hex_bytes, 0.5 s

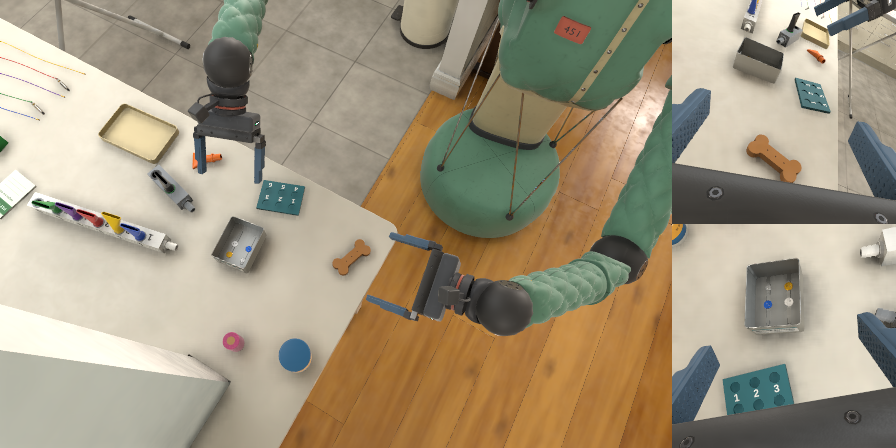R -223 784 424, -10 74 -67, -97 7 22, 110. L 81 773 219, -88 27 40, 36 -18 92, 110. Camera 937, -1 93 37, 100 1 0

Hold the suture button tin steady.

88A7B299A77C6BA86F0007FA7AA9D68267A3865000
